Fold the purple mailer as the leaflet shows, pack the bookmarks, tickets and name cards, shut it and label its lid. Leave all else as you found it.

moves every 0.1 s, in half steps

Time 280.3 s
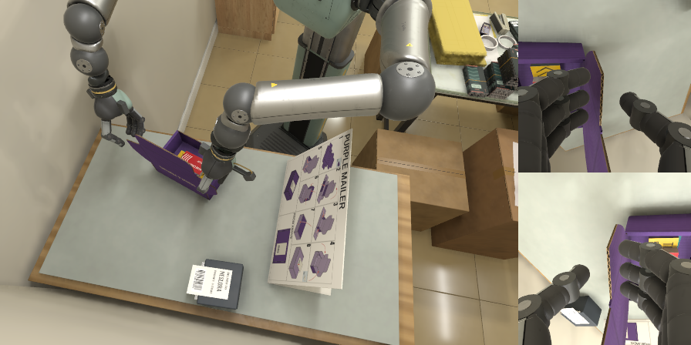C566 R411687357506595469552524582028t500477645i523522647m500522646r477522647e426605451 L473687321470595488457476413027t500523645i523479646m500478646r477478646e567602333

R507530496t500502500i500497500m500498500r500498500 L495532503t500492497i500503499m500503499r500504499
R508528500t500505500i500495500m500496500r500495500 L497528505t500498500i500502500m500502500r500502500
R509520502i500496500m500496500 L499522506t500497500i500504500m500504500r500504500
Rt500504500i500495500m500496500r500496500 L499508506t500498502i500504501m500504501r500503501
R503500503t500504500i500495500m500496500r500495500 L501500504t500497501i500504501m500504501r500504501
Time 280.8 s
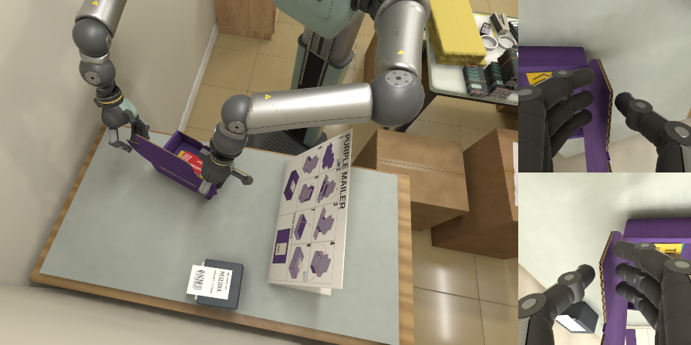C566 R412694356506595469552523582018t500482645i523516647m500518646r477517646e427609450 L472694322470595488457476413019t500519644i523482646m500482646r477482646e565605333

Rt500504500i500495500m500496500 Lt500496500i500505500m500505500r500504500
Rt500504500i500495500m500496500r500495500 Lt500495500i500506500m500506500r500505500
Rt500504500i500495500m500496500r500495500 Lt500495500i500506500m500506500r500506500
Rt500504500i500495500m500496500r500495500 Lt500495500i500505500m500505500r500505500
Rt500504500i500495500m500496500r500495500 Lt500495500i500506500m500506500r500506500
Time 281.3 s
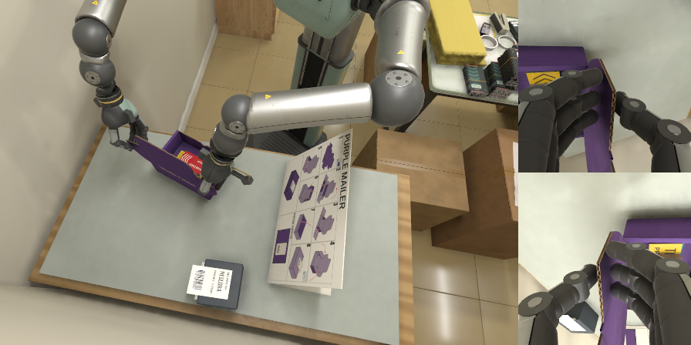C566 R412694356506595469552523582007t500487645i523510647m500512646r477511647e427609450 L472694322470595488457476413006t500513645i523490647m500489647r477488647e565605333

Rt500504501i500494500m500496501r500495500 Lt500495500i500506500m500506500r500506500
Rt500504501i500498500m500496501r500500499 Lt500499500m500505500r500506500
Rt500499500m500495500r500501499 Lt500495498i500503499m500503499r500502499
R501498504t500504498i500496498m500498499r500496499 L500498502t500486493i500507496m500506496r500505497
Rt500513494i500491496m500494497r500492498 Lt500478488i500510494m500510494r500509495
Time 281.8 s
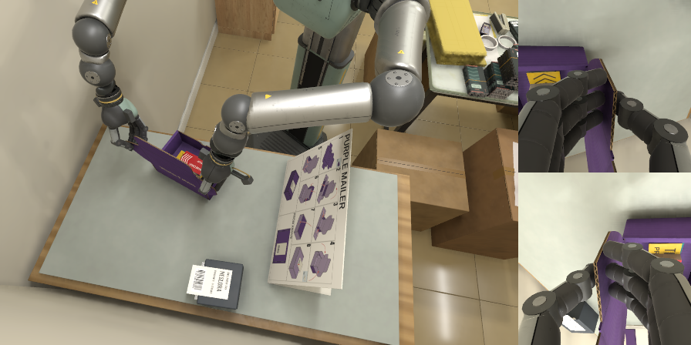C566 R412694356506595469552523582002t500488646i523508647m500508647r477509646e426609450 L472694322470595488457476413000t500511645i523493647m500493647r477493647e565605333

Rt500521489i500487494m500491495r500488496 Lt500477487i500512494m500512494r500510495
Rt500523487i500486494m500489495r500487495 Lr500510495
Rm500489495
R503496503500502500500r500487494 L503496503500498500500
R508496508505524497500 L505496511508474498500
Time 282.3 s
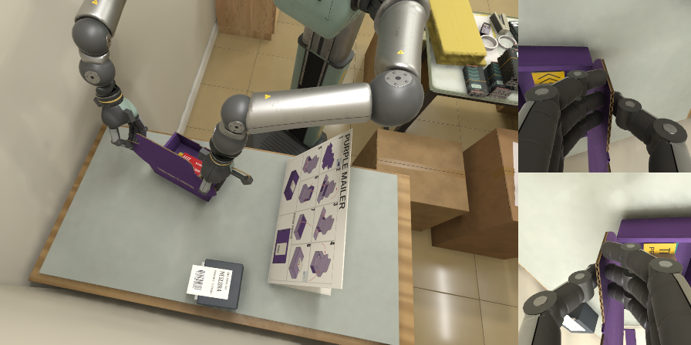C566 R412693356506595469552523582000t500491645i523506647m500507646r477507647e426609450 L472694322470595488457476413000t500509644i523494646m500494646r477493646e565605333

R514498515514554490500 L507496521517446496500
R519498520517568484500 L505498528521432495500
R523498517514572482500 L503498528524428496500e467506510
R525498517511572479500 L499498529523428501500e481512505
R529498516507572478500e501504496 L497496530522426505500e490520502
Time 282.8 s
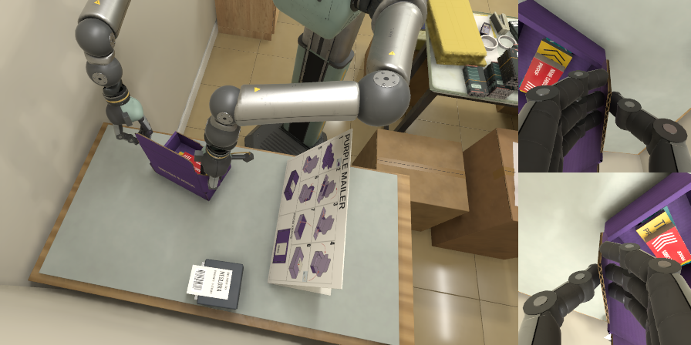C566 R417693360505597478592504539000t500491644i523505647m500507646r477508647e427611448 L473694328479597492515495401000t500509644i523494646m500494646r477493646e560608334

R531500515501572477500e488508519 L497498532520428514500e509526494
R534502514492570475500e473528542 L496502534517430520500e524534490
R534502514484570475500e465542560 L494502534513430526500e529534491
R532506515478568477500e466548572 L493504537507430529500e522534490
R533512519468558485500 L495512540494440534500t500481490m500512494r500512495e521536495
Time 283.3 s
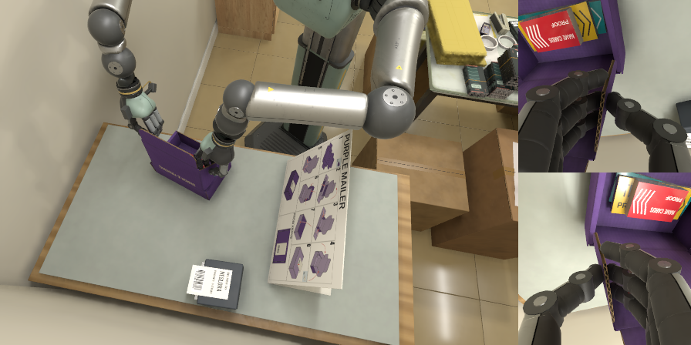C566 R424694363507593465595484475000t500492644i523505647m500507646r477508647e420618463 L472695336467593487572516432000t500508643i523494646m500493646r477493646e567615332

R535520526458548496500t500520489r500485493 L503520545480450538500e512540497
R531530536449526509500 L512530549466472537500e502544501
R527536541446504522500 L520538547452496532500e499550504
R520538538451494527500e506578618 L523540542451506527500e498548507
R513536530459494527500e519580592 L518538533457506519500e487534507
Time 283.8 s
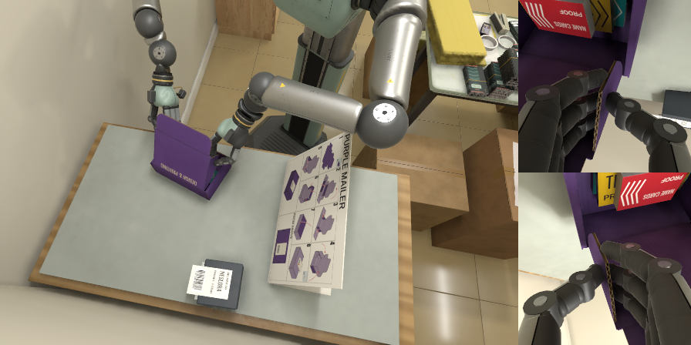C566 R432703371489569428591478466000t500492644i523506647m500507646r477507647e416636495 L474702346445568452578522441000t500508643i523494647m500493646r477493646e568627332

R510532522467494525500e524572572 L514538525463506515500
R507530519468494522500e526564557 L515536521466506512500
R503518514479496515500e520544532 L513522511477504508500i500513494m500513494e446460513
R501506506492498508500t500519490 L507508502e475476506
Le492490502
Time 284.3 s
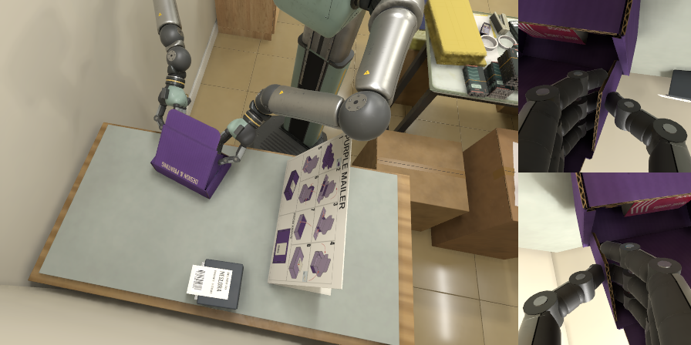C566 R433709375483551415595486473000t500492644i523505647m500507646r477508647e421649507 L476708350437550440574514434000t500508643i523494647m500493646r477493647e559623334

hold
Rr500484491
hold
hold
Lt500482491r500513493
R504496499
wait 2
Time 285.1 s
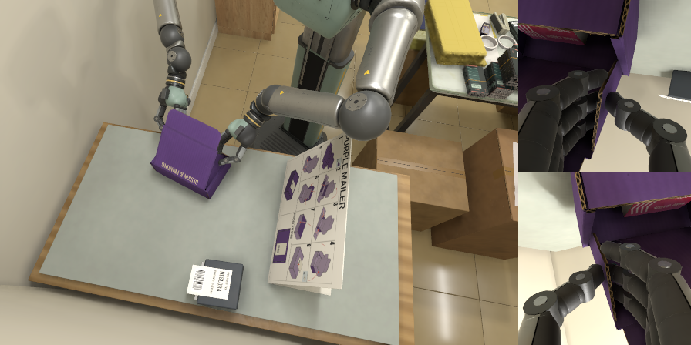C566 R433709374483550415595487473000t500492644i523506647m500507646r477508647e421649507 L476709350437550440574514434000t500508643i523494647m500493647r477493646e559622334

R502498500
Rt500510496i500493497m500494498r500491496
Rt500501500i500499500m500499500r500499500
Rt500499500i500501500m500501500r500501500
hold
Rt500500499i500501499m500501499r500500499
Rt500500499r500501499
Rt500496500i500504500m500504500r500504500
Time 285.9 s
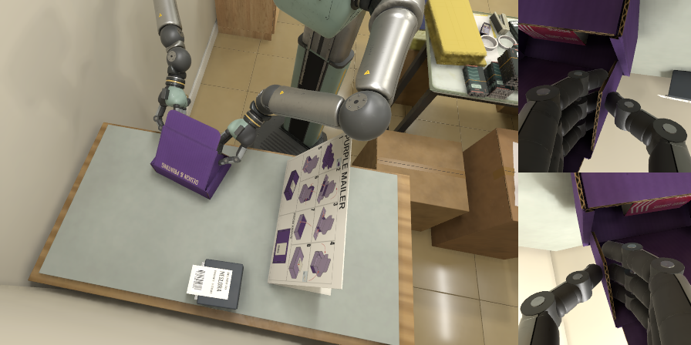C566 R433709374483550415595487473002t500489644i523507647m500509646r477510647e422649507 L476709350437550440574514434000t500508643i523494647m500493647r477492646e559622334

Rt500491500i500511500m500508500r500508500 Lt500483492
Rt500485500i500513500m500511500r500510500
Rt500489500i500511500m500509500r500508500
Rt500495500i500506500
hold
